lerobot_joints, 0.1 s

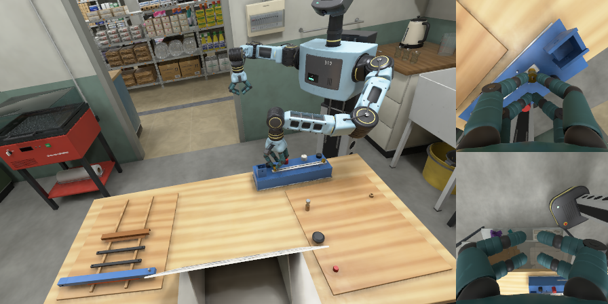R joints 95 87 -81 126 -82 101 70, 362 -341 234, 0 0 -100, -87 50 0, 13, tips 19 -15 109, 19 14 109, -19 15 109, -19 -15 109. L joints 65 23 -62 78 -116 101 -25, 539 117 108, -1 0 -100, 32 -95 0, 9, tips 18 13 130, 19 -12 131, -19 -5 130, -19 6 130. Torso joints 716. Base. Camera 1083 678 770, -39 -70 -60, -81 57 -14
{"right_j1.pos": 94.8, "right_j2.pos": 86.9, "right_j3.pos": -80.7, "right_j4.pos": 125.8, "right_j5.pos": -81.5, "right_j6.pos": 101.1, "right_j7.pos": 69.7, "right_grip.pos": 11, "right_thumb_x.pos": 18.6, "right_thumb_y.pos": -14.7, "right_thumb_z.pos": 108.9, "right_index_x.pos": 18.6, "right_index_y.pos": 14.1, "right_index_z.pos": 108.8, "right_middle_x.pos": -18.6, "right_middle_y.pos": 14.8, "right_middle_z.pos": 108.8, "right_ring_x.pos": -18.6, "right_ring_y.pos": -14.8, "right_ring_z.pos": 108.7, "left_j1.pos": 64.9, "left_j2.pos": 23.1, "left_j3.pos": -62.3, "left_j4.pos": 78.0, "left_j5.pos": -116.3, "left_j6.pos": 100.7, "left_j7.pos": -24.8, "left_grip.pos": 8, "left_thumb_x.pos": 18.1, "left_thumb_y.pos": 13.4, "left_thumb_z.pos": 130.0, "left_index_x.pos": 18.6, "left_index_y.pos": -12.1, "left_index_z.pos": 130.9, "left_middle_x.pos": -18.6, "left_middle_y.pos": -5.2, "left_middle_z.pos": 129.7, "left_ring_x.pos": -18.6, "left_ring_y.pos": 5.8, "left_ring_z.pos": 129.8, "t1.pos": 716.1, "forward.pos": 0.0, "left.pos": 0.0, "turn_left.pos": 0.0}

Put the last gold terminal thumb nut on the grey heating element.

{"right_j1.pos": 94.8, "right_j2.pos": 86.9, "right_j3.pos": -80.7, "right_j4.pos": 125.8, "right_j5.pos": -81.5, "right_j6.pos": 101.1, "right_j7.pos": 69.7, "right_grip.pos": 11, "right_thumb_x.pos": 18.6, "right_thumb_y.pos": -14.1, "right_thumb_z.pos": 108.8, "right_index_x.pos": 18.6, "right_index_y.pos": 14.2, "right_index_z.pos": 108.8, "right_middle_x.pos": -18.6, "right_middle_y.pos": 14.0, "right_middle_z.pos": 108.4, "right_ring_x.pos": -18.6, "right_ring_y.pos": -14.4, "right_ring_z.pos": 108.3, "left_j1.pos": 64.1, "left_j2.pos": 23.1, "left_j3.pos": -62.7, "left_j4.pos": 77.5, "left_j5.pos": -116.8, "left_j6.pos": 99.5, "left_j7.pos": -25.3, "left_grip.pos": 0, "left_thumb_x.pos": 18.1, "left_thumb_y.pos": 3.8, "left_thumb_z.pos": 126.1, "left_index_x.pos": 18.6, "left_index_y.pos": 3.8, "left_index_z.pos": 123.3, "left_middle_x.pos": -18.6, "left_middle_y.pos": 7.6, "left_middle_z.pos": 122.6, "left_ring_x.pos": -18.6, "left_ring_y.pos": -7.5, "left_ring_z.pos": 122.7, "t1.pos": 716.1, "forward.pos": -0.1, "left.pos": 0.0, "turn_left.pos": 0.0}
